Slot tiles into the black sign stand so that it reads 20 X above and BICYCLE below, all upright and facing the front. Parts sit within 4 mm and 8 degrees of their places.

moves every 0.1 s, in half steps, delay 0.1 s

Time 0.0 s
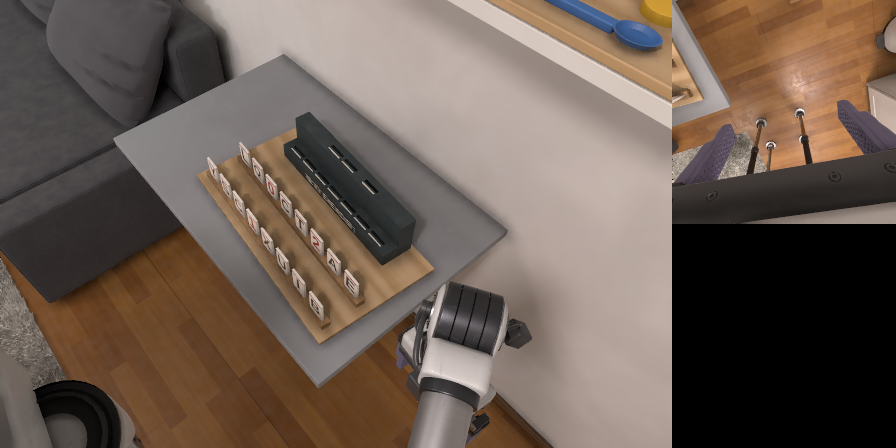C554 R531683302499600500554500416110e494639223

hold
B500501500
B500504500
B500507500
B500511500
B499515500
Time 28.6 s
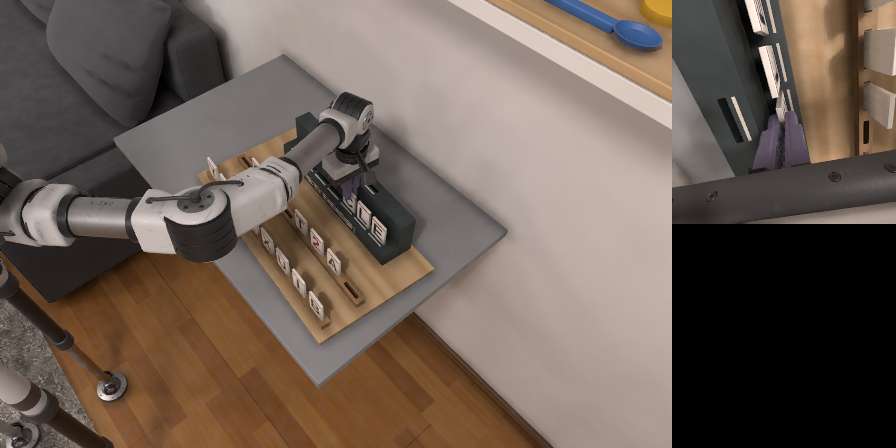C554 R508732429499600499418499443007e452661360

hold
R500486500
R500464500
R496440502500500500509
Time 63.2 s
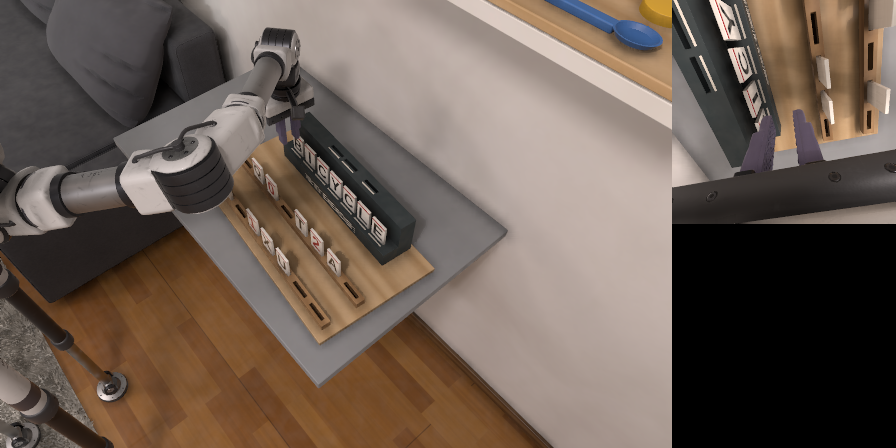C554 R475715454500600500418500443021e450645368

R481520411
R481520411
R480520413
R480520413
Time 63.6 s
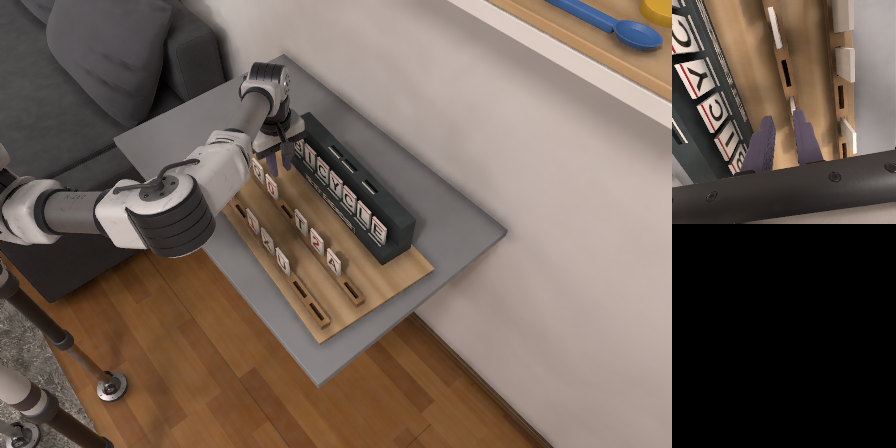C554 R470720434500600500418500443021e446644350

R482520414
R482520414
R482520419
R485522432
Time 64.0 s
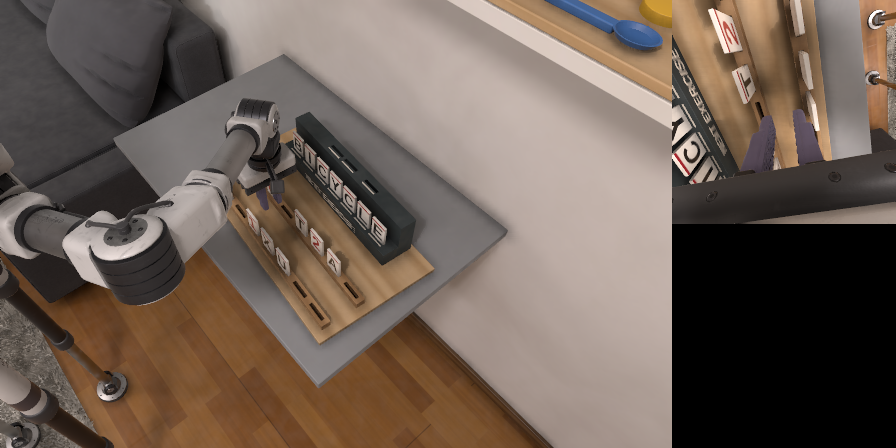C554 R466724416500600500418500443021e438645333

R489524456
R497524482
R500520497
R500512500
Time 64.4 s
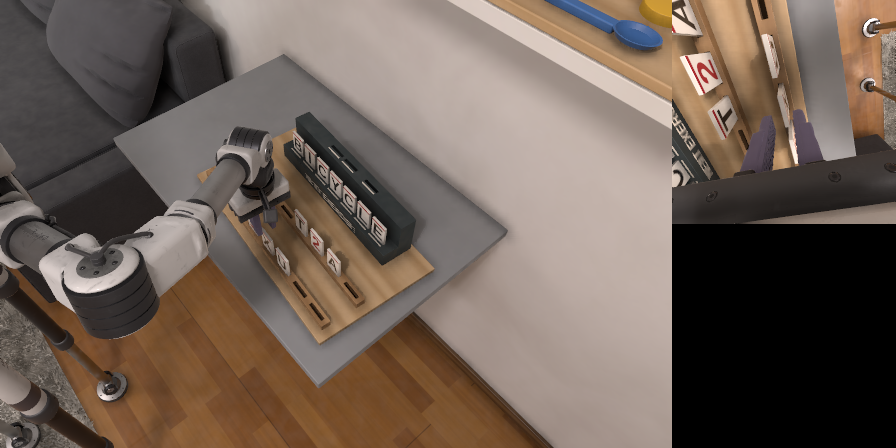C554 R464729405500600500418500443021e433646324

hold
hold
R502516501
R502530501
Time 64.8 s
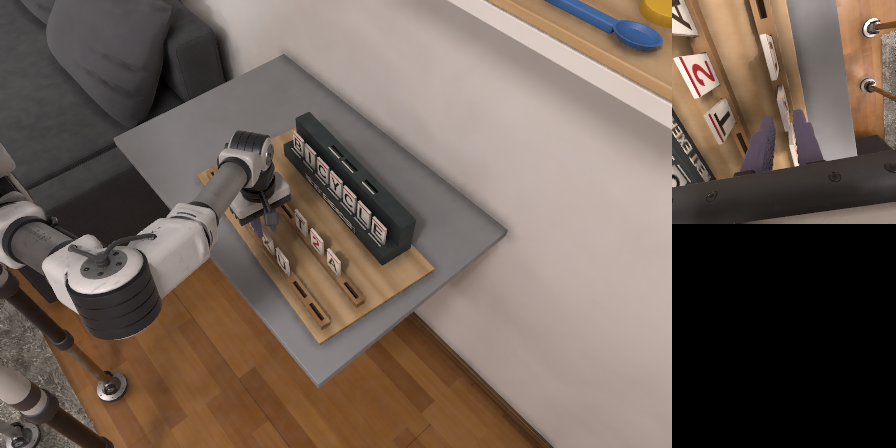C554 R464731405499600500418499443021e434647325

R500530500
R500522500
R500512500
hold
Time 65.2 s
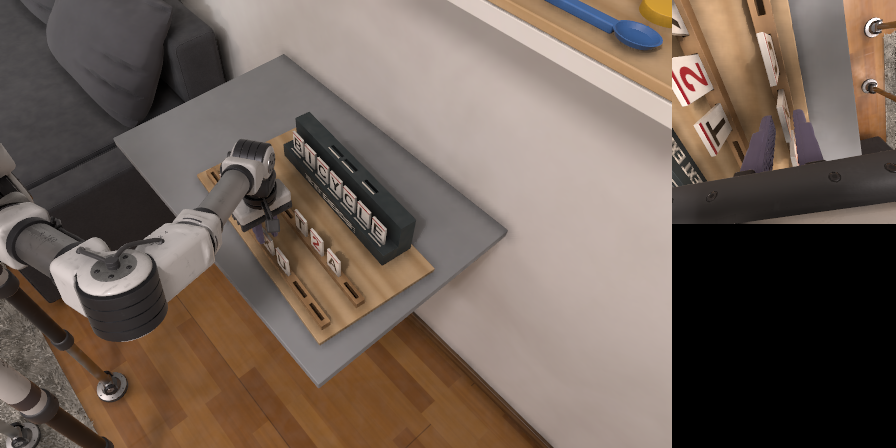C554 R464736406499600500418499443021e435650325

hold
R500500500500500500479
hold
hold
hold
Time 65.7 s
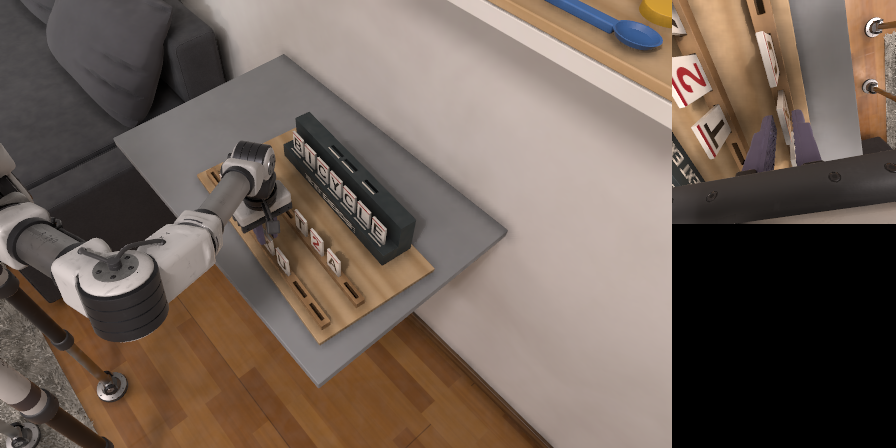C554 R464737406499600500418499443011e435650325

hold
hold
R500496500
R500480500
R500460500
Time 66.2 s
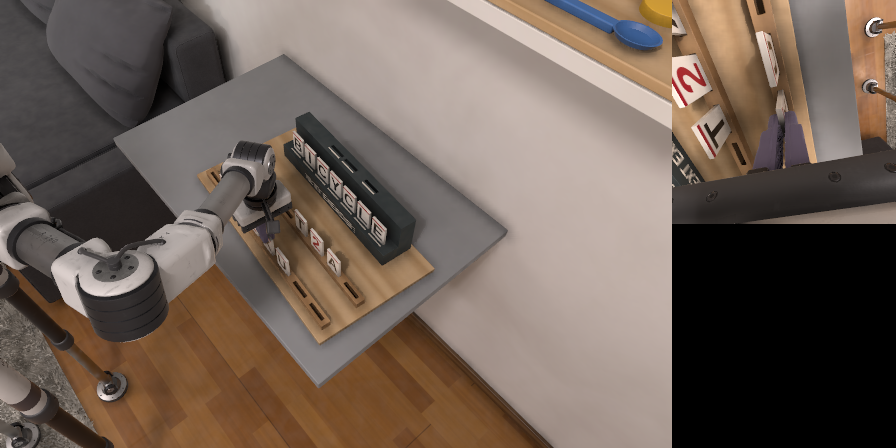C554 R464737406499600500418499443005e435650325

R506440502
R517424508
R537420517
R558426526
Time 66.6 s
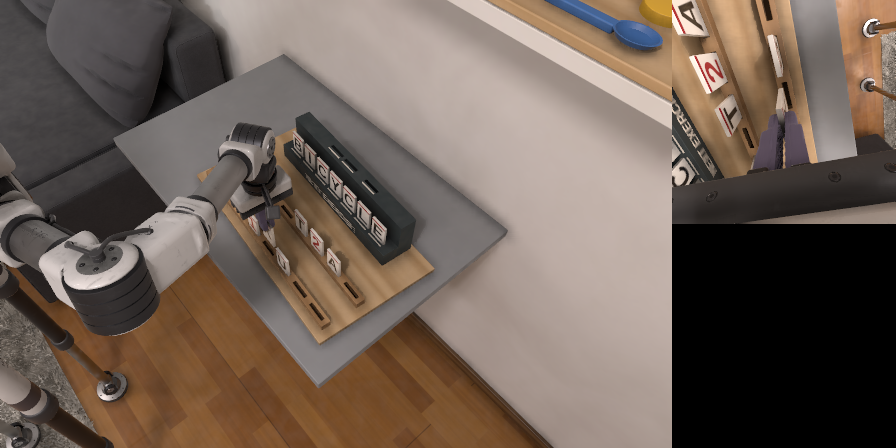C554 R466724406500600500418500443005e433644325

R575442534
R586458540
R593472544
R596482543
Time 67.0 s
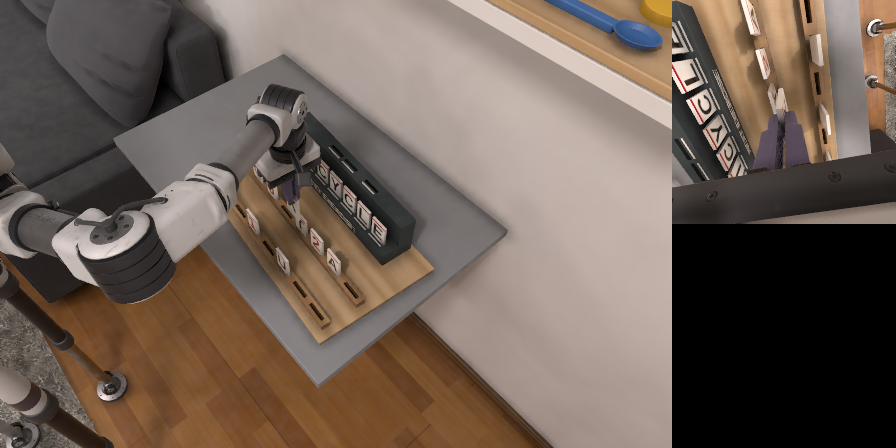C554 R481711413499600500418499443005e439641335

R596488543
R596490543
R593492541
R588494537
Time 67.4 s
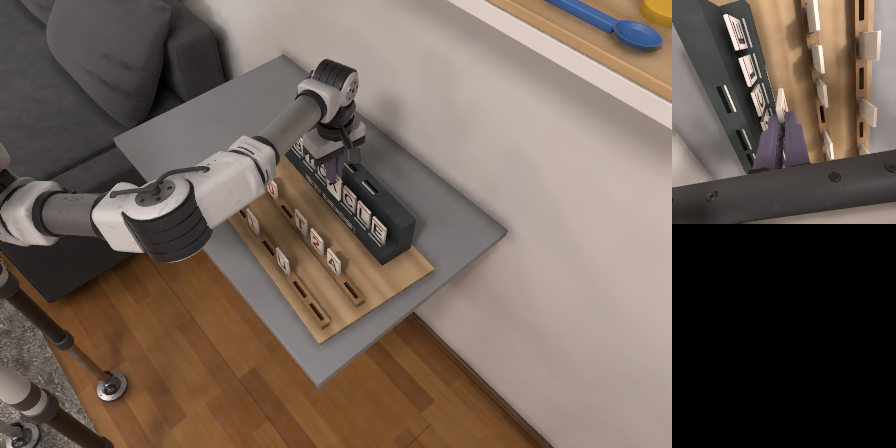C554 R504707424498600500418498443005e448646357

R575498531
R557504525
R533514513
R512520504
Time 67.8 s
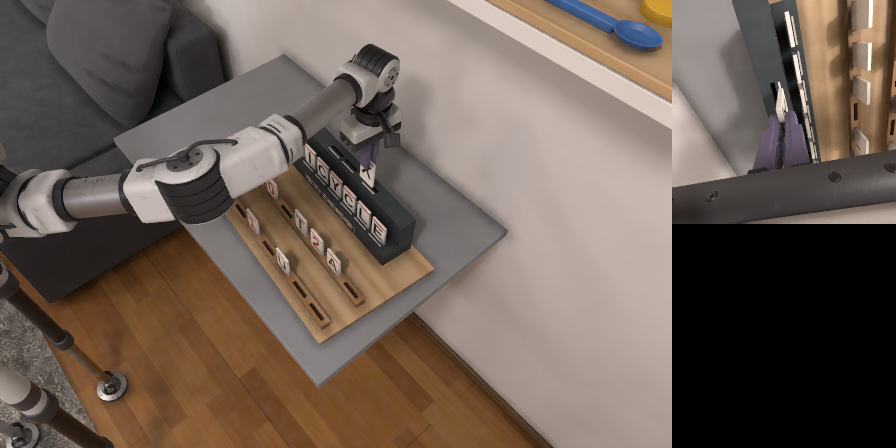C554 R518707430499600500418499443005e451649370

R503516500
R500510497
hold
hold
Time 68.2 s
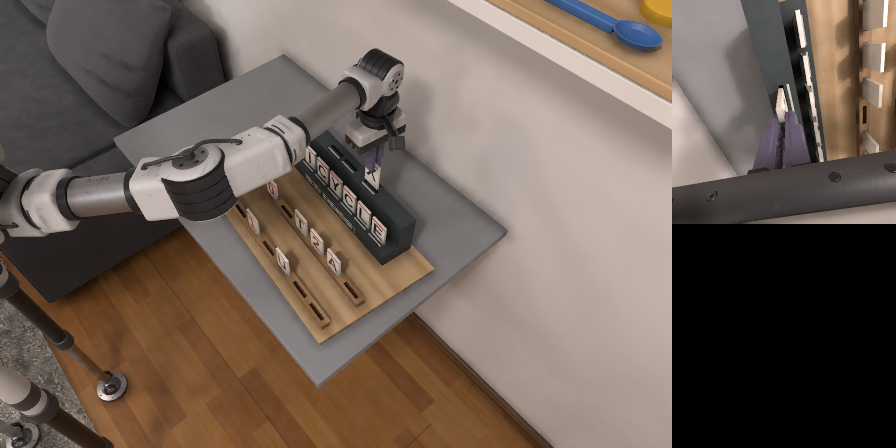C554 R519710430499600499418499443005e452651371

hold
R502504501
R502508501
R502514501
R500518500
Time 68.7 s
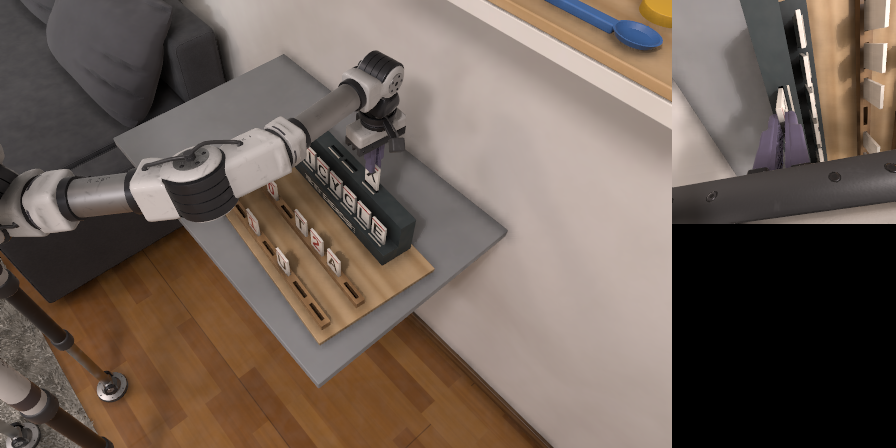C554 R519711430499600499418499443005e452652372

R500520500
R500518500
hold
R500504500
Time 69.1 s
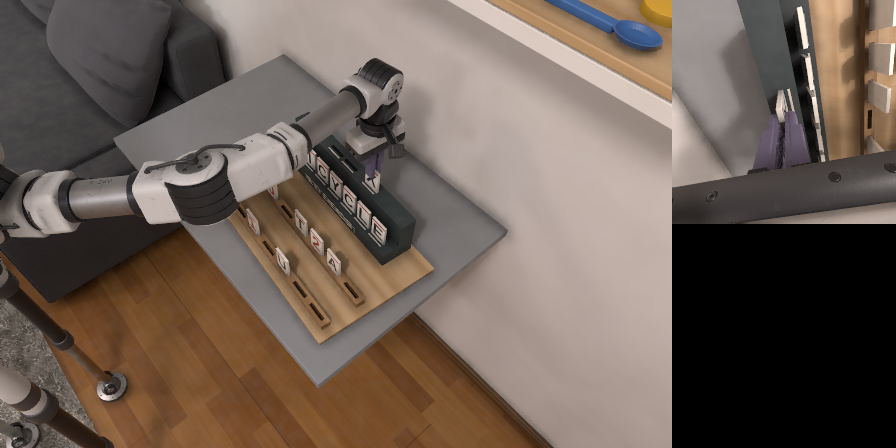C554 R520715430499600499418499443005e452654371

hold
hold
R500500500500500500510
R500500500500500500507
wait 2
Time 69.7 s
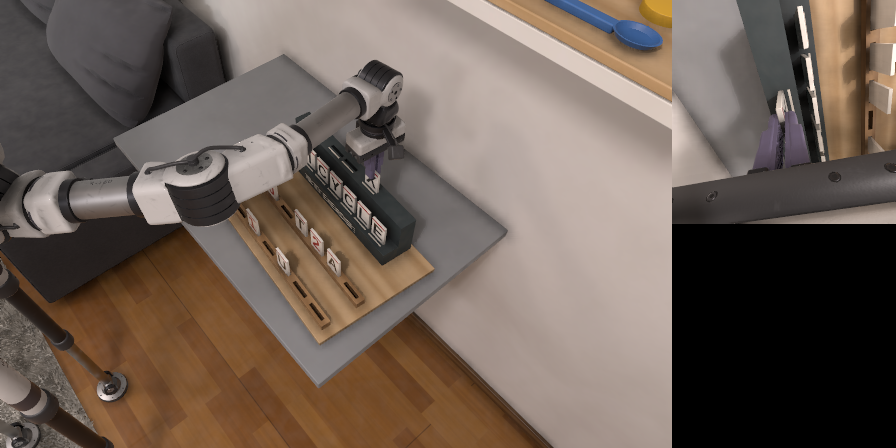C554 R520716430500600499418499443005e452654371

hold
hold
R499488502
R499466502
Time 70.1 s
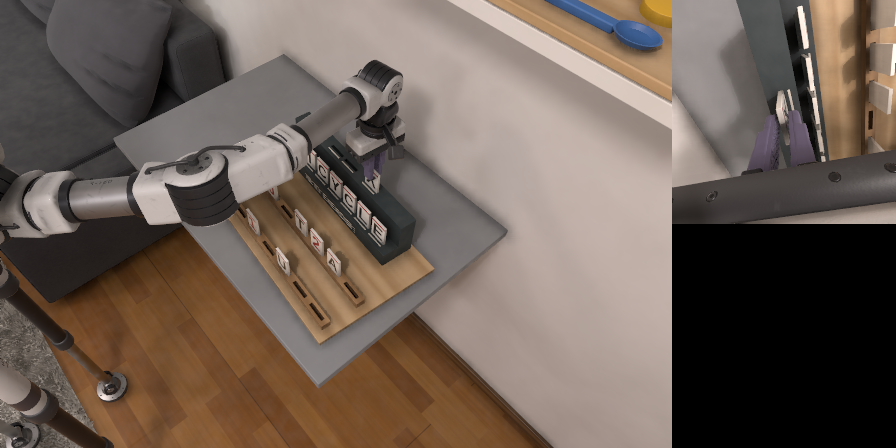C554 R520716430500600499418499443012e452654371

R494440501500500500509
R488420503
R467436507
R435482514
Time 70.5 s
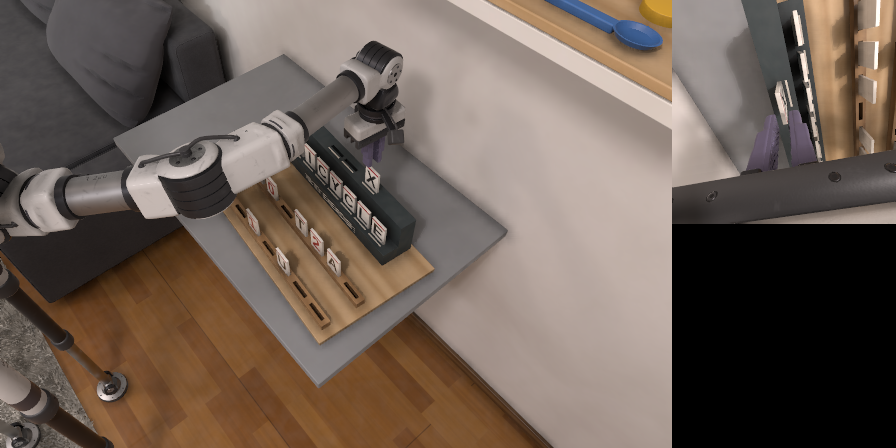C554 R518704431500600499418499443020e451648371

R415522517
R410542520
R410548520
R410550520
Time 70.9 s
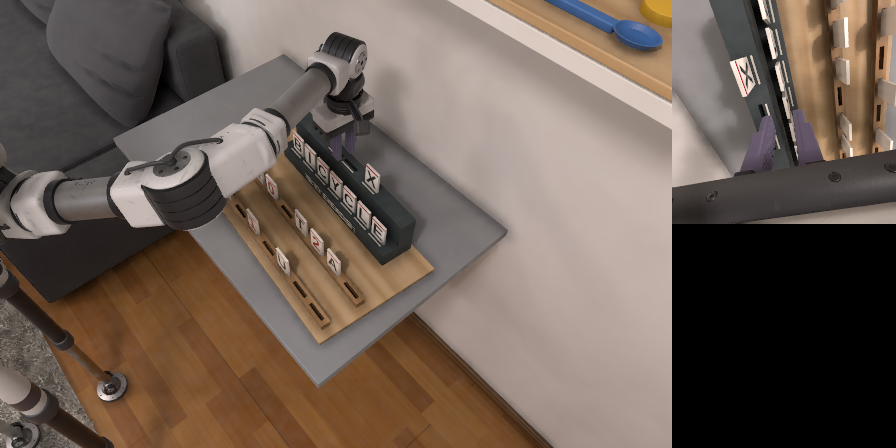C554 R502705434500600499418500443021e449645362

R410552520
R410552520
R411550521
R415548519
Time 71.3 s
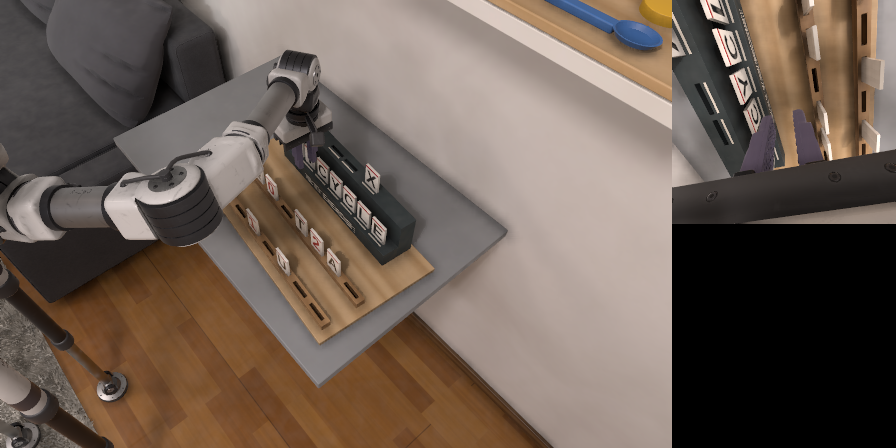C554 R482716439500600499418500443021e448646357

R426544515
R442540512
R461536510
R483528505
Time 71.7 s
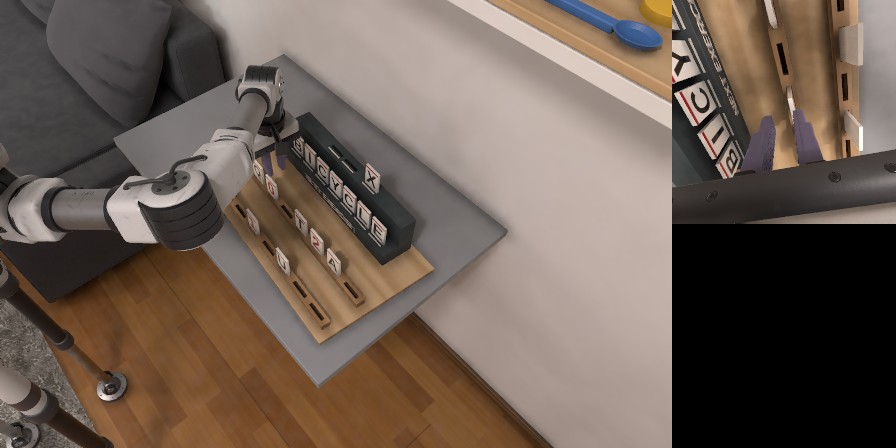C554 R466726442500600499418499443021e449648357

R496520502
R500512500
hold
hold
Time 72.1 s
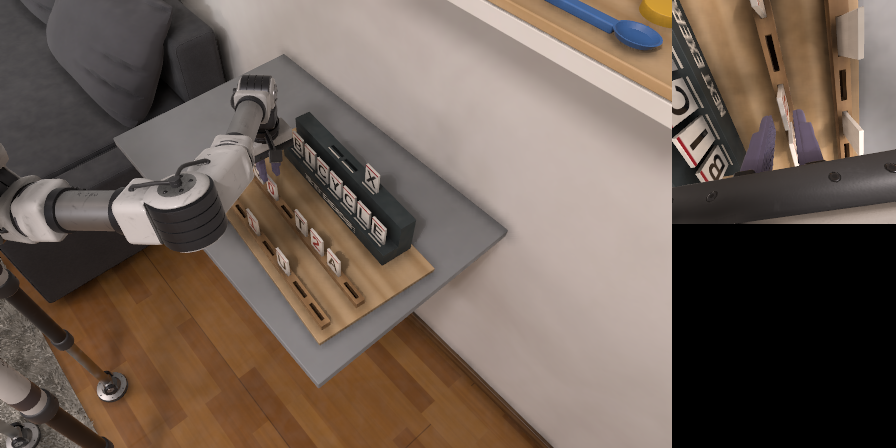C554 R464731443499600499418499443021e449650357

hold
R501516498
R501530498
R500530500
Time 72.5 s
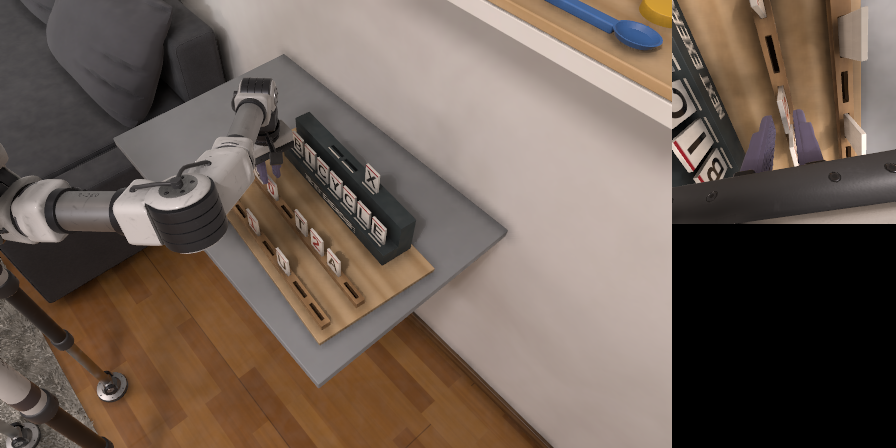C554 R464733443499600499418499443021e450651357

R500522500
R500512500
hold
hold
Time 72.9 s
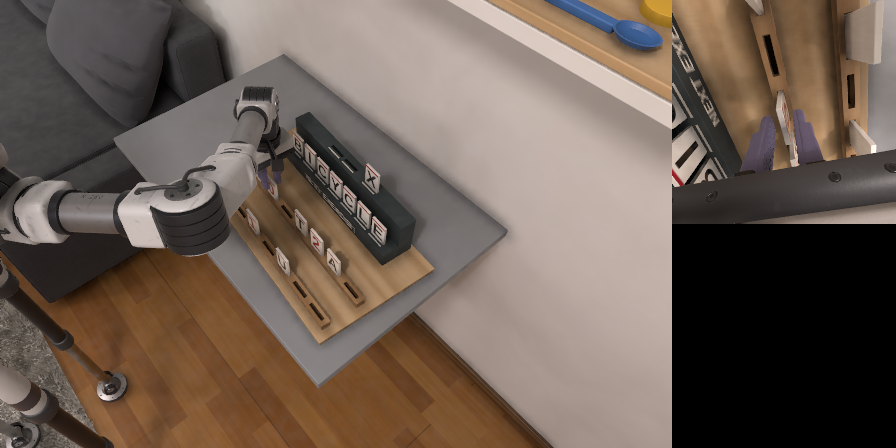C554 R464737443499600499418499443021e450653358

R500500500500500500479
hold
hold
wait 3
R500496500
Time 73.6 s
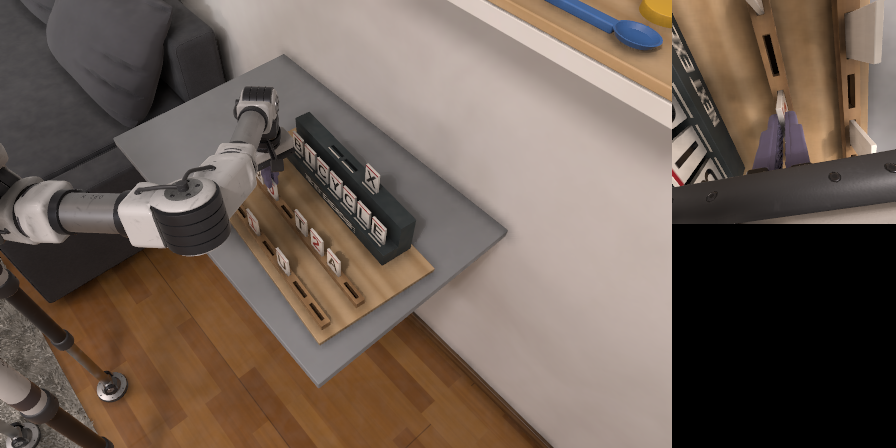C554 R464737443499600499418499443005e450653358

R500480500
R501460498
R507438501
R514424501
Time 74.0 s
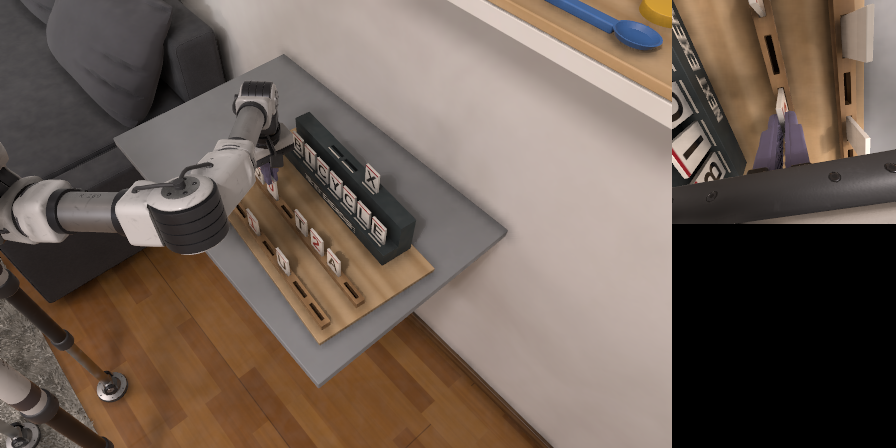C554 R464733443500600499418499443005e450651357

R534420502
R552426503
R570440505
R583456508
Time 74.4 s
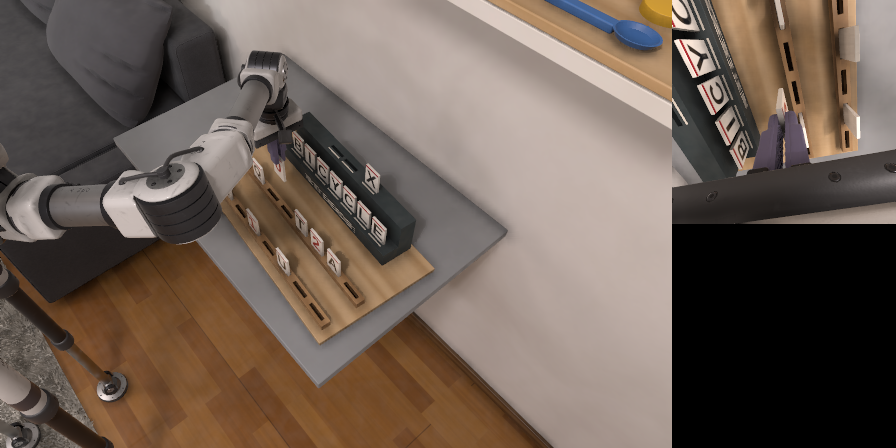C554 R471716443499600500418499443005e448644358

R592470507
R595480506
R596486505
R593490505
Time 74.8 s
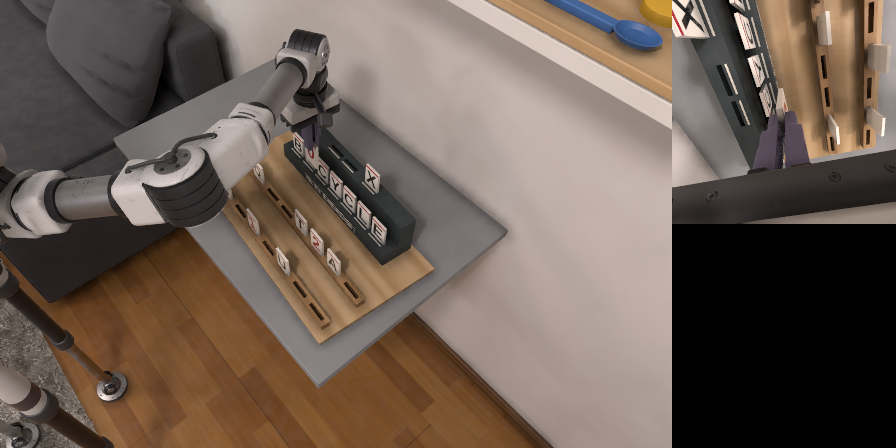C554 R490708445499600500418499443005e450645365

R580496505
R562502503
R534512502
R512520502
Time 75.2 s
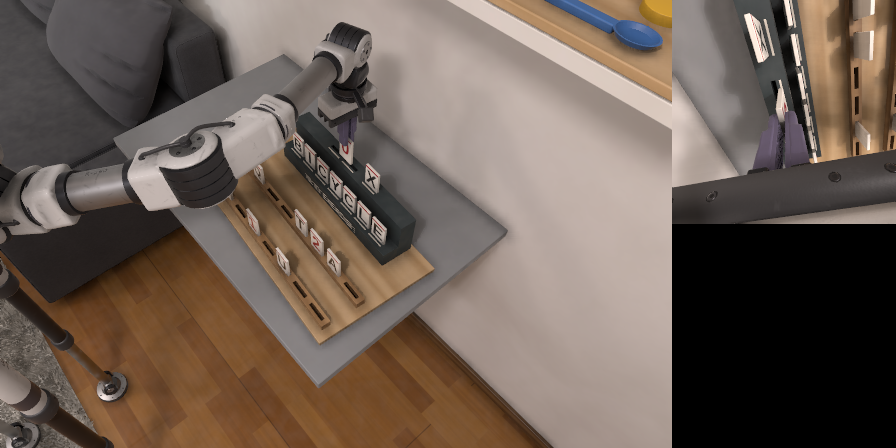C554 R507707446499600500418499443005e451649376

R502516501
R500508500
hold
hold
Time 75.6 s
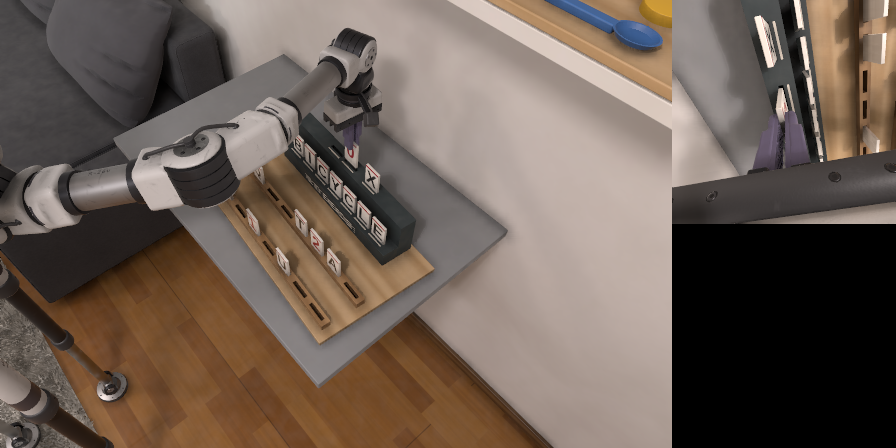C554 R509710446499600499418499443005e452650377

hold
R500504500
R500510500
R500516500
R500518500
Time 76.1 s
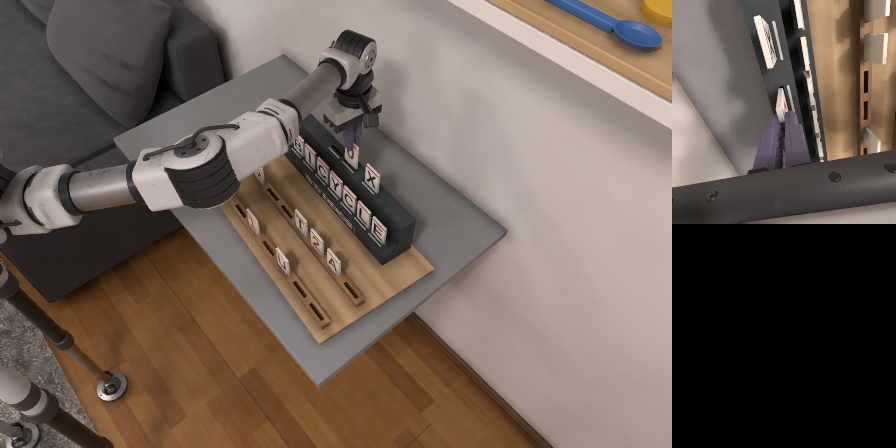C554 R509711446500600499418499443005e452651377

R500520500
R500518500
R500510500
R500504500
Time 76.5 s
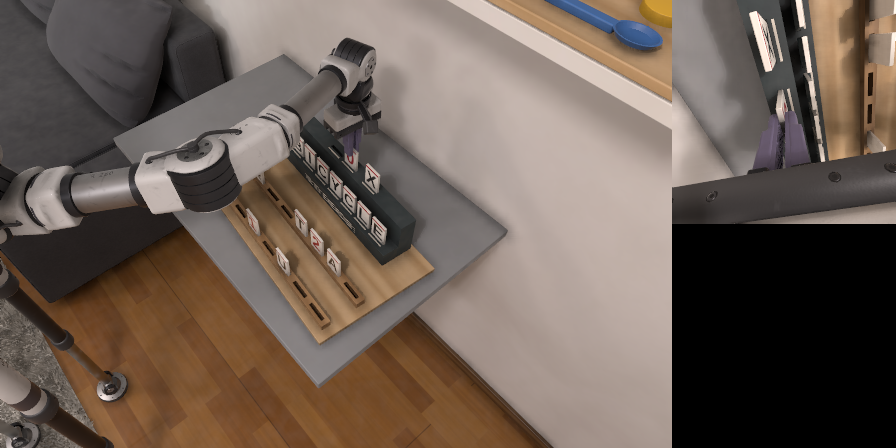C554 R509715446499600499418499443005e452653377

hold
hold
R500502500500500500510
R500502500500500500507
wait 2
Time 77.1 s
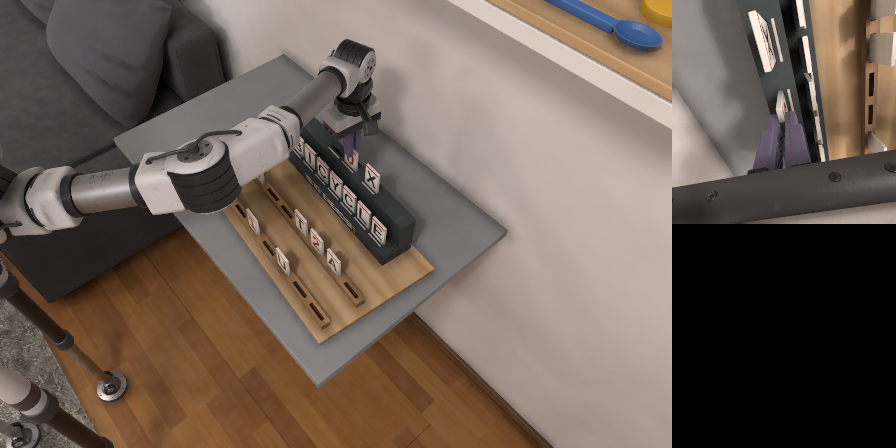C554 R509715446500600499418499443005e452653376

hold
hold
R500486500
R500464500
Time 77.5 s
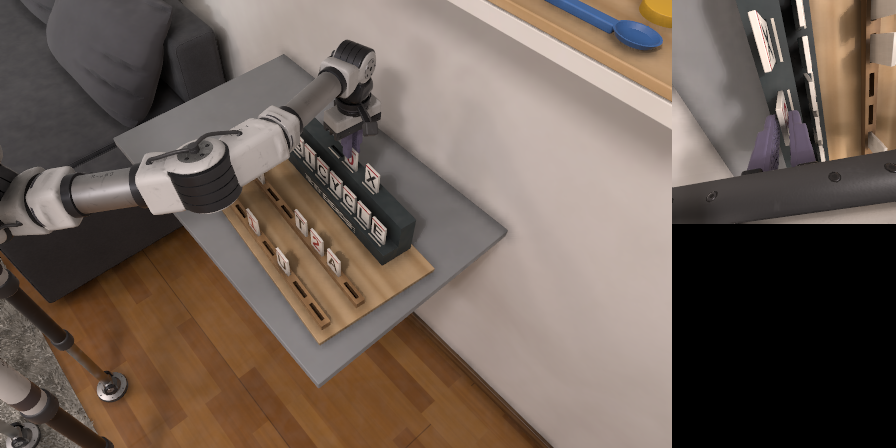C554 R509716446500600499418499443012e452653376

R495444493500500500509
R491430483
R484440462
R473470440
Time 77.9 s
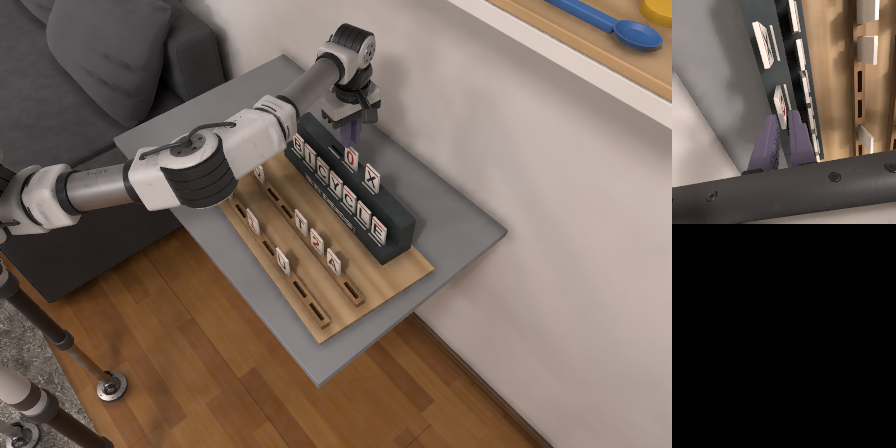C554 R508705444500600500418500443012e451647375

R468502428
R466522424e482490414
R467532425e478494416
R466534427
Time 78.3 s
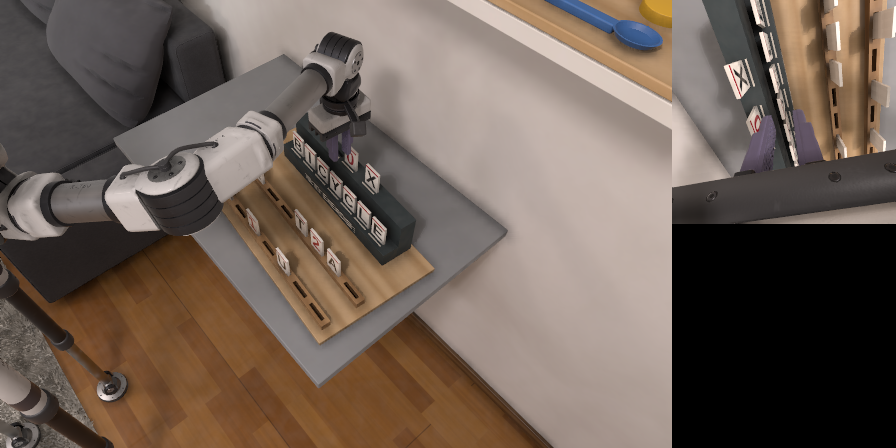C554 R502703430500600500418500443021e448643358

R468538428
R469542429
R472550436
R474560446
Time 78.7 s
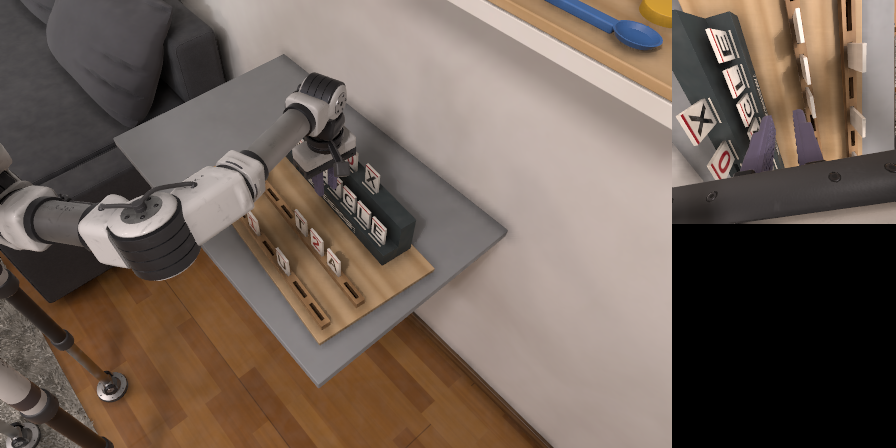C554 R494711414500600500418500443021e442644341

R482566462
R489566478
R497554490
R498536496
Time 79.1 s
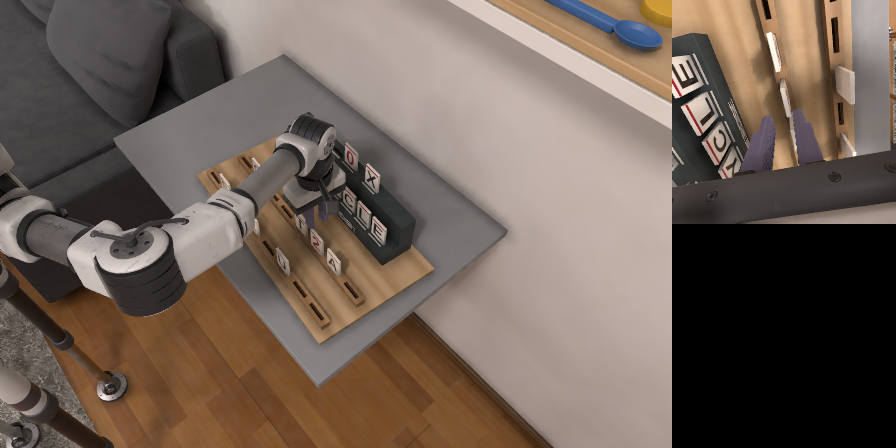C554 R490725405499600500418499443021e440650333

R500520500
R500512500
hold
hold
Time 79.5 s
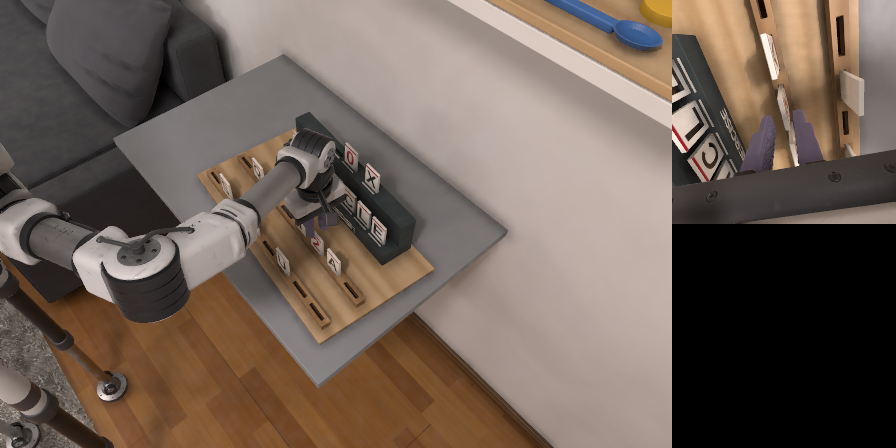C554 R490731405499600500418499443021e440652333

hold
R500514500
R500530500
R500530500
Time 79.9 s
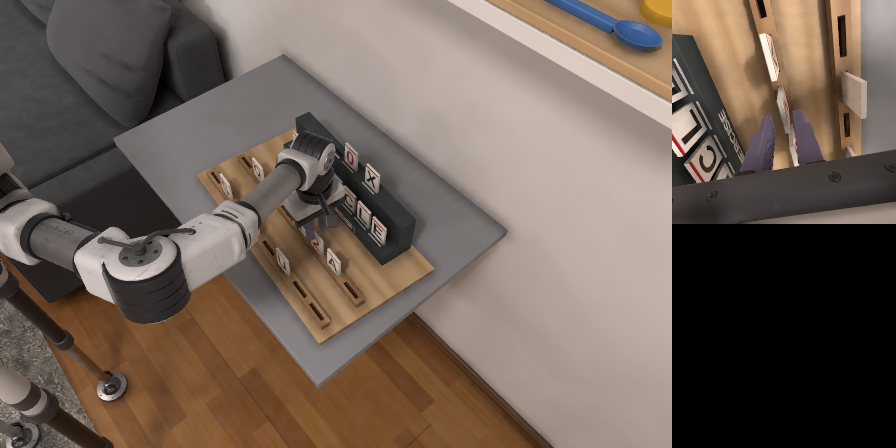C554 R490733405499600500418499443021e441653333

R500522500
R500512500
hold
hold
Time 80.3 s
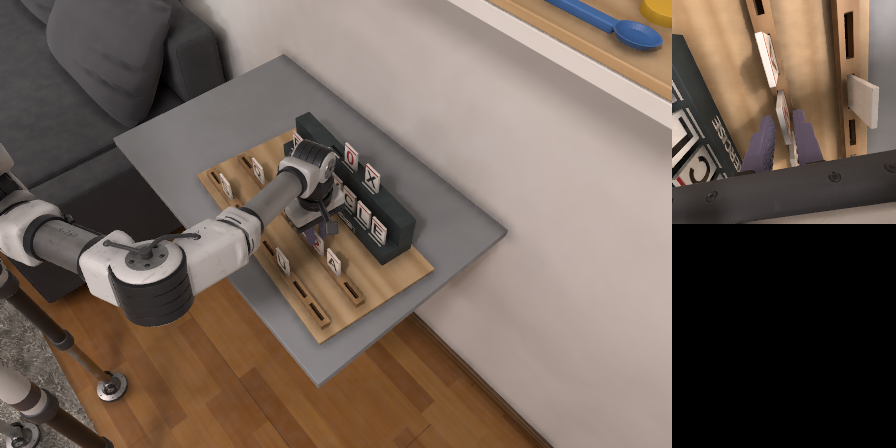C554 R490737405499600500418499443021e441656333

R500500500500500500479
hold
hold
hold
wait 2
